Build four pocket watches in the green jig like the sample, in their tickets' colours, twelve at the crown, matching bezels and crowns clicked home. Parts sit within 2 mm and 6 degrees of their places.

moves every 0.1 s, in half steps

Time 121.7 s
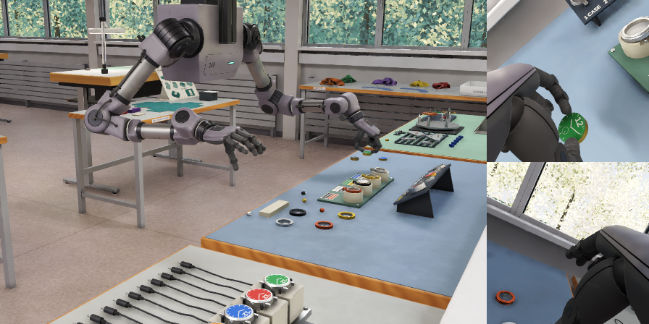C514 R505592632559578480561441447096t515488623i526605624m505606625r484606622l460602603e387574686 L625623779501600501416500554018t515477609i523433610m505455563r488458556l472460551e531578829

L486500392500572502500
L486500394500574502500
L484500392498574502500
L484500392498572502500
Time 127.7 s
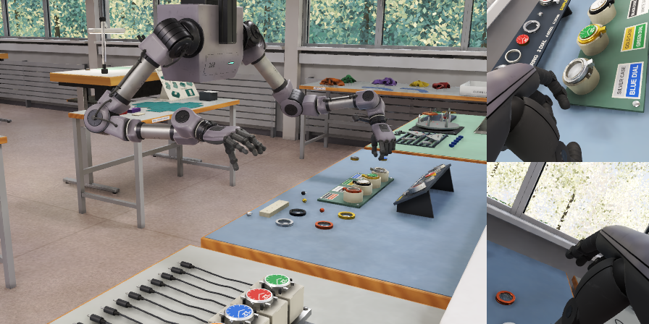C514 R505592631559578481561441447096t515488623i526605624m505606625r484606622l460602603e387574685 L633624766500600500475500597026t515482609i523425610m505456574r489460566l473463560e552576809

L539500614500450500500
L539500616500450498500
L539502616500450498500
L541502616500450500500
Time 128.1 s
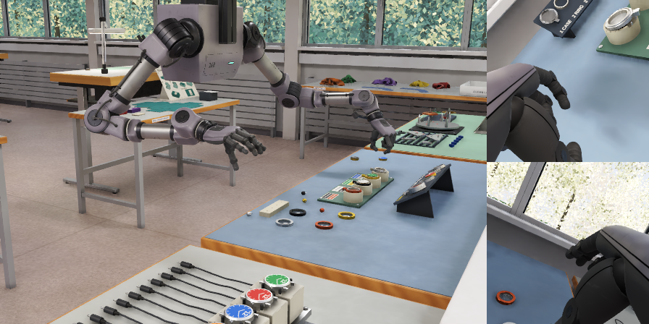C514 R505592632559578481561441447096t515488623i526605624m505606625r484606622l460602603e387574685 L642624792500600500441500581026t515482609i523425610m505456574r489460566l473463560e550569825

L541500615500450500500
L539500614500450498500
L533500600502456498500
L527500579502466500500
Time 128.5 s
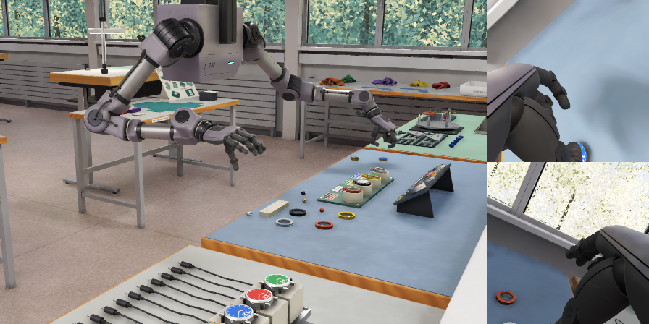C514 R505592632559578481561441447096t515488623i526605624m505606625r484606622l460602603e387574685 L650624816500600500416500554026t515482609i523425610m505456574r489460566l473463560e550563832

L521502554502476500500
L513500533500484498500
L504502517
hold
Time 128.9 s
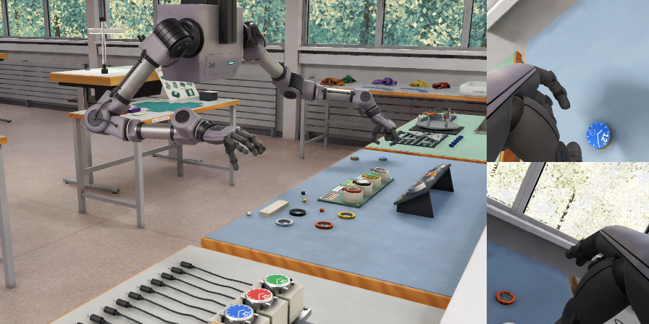C514 R505592632559578480561441447096t515488623i526605624m505606625r484606622l460602603e387574685 L653624824500600500410500543026t515482609i523425610m505456574r489460566l473463560e552562832

L500500498
hold
hold
hold
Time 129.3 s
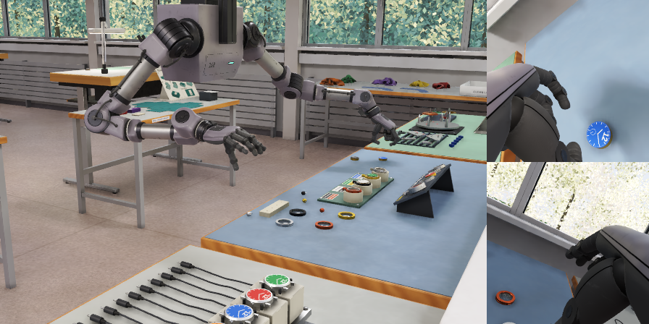C514 R505592632559578480561441447096t515488623i526605624m505606625r484606622l460602603e387574685 L653624824501600500410501543026t515482609i523425610m505456574r489460566l473463560e552562832

L497522494
L495544489
L493552487
L493548487
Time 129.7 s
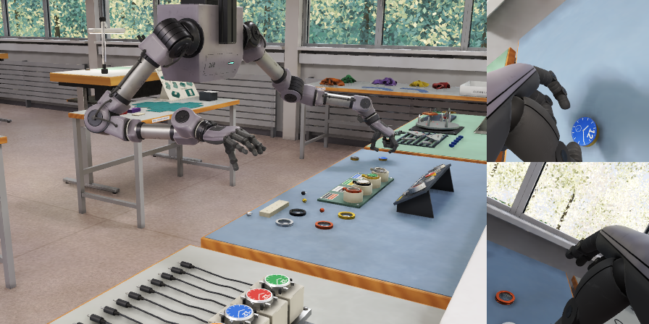C514 R505592631559578480561441447096t515488623i526605624m505606625r484606622l460602603e387574685 L652633822500600500410501543026t515482609i523425610m505456574r489460566l473463560e552565828

L497536494502500500500
L498524498
L500514500
L500508500
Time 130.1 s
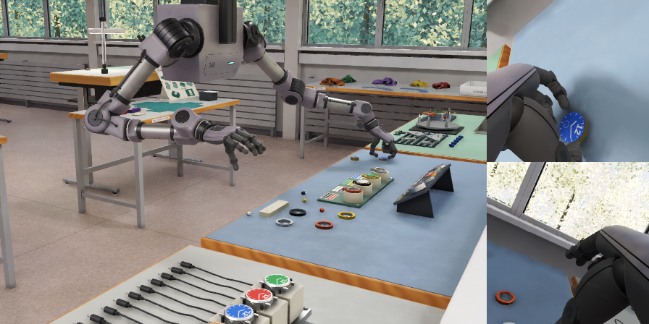C514 R505592631559578480561441447096t515488623i526605624m505606625r484606622l460602603e387574685 L651637821500600500410500543026t515482609i523425610m505456574r489460566l473463560e553567824

L500504500
hold
hold
Lt500497500i500502500
Lt500494500i499505500
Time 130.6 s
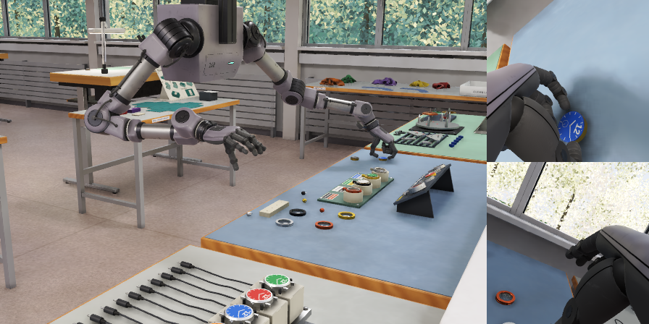C514 R505592632559578480561441447096t515488623i526605624m505606625r484606622l460602603e387574685 L651638821500600500410500543025t515481609i523426610m505456574r489460566l473463560e553567824

Li499505500
Li499505500
Li499505500
Li500503500
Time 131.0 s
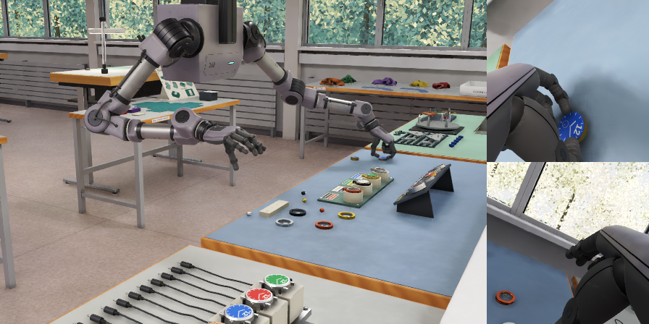C514 R505592632559578480561441447096t515488623i526605624m505606625r484606622l460602603e387574685 L651638821500600500410500543017t515477609i523432610m505456574r489460566l473463560e553567824

Lt500501499i500502499
Lt501498498i500503498m500500497r500500497l500500498
hold
Lt501494498i500505498m500500497r500500497l500500497
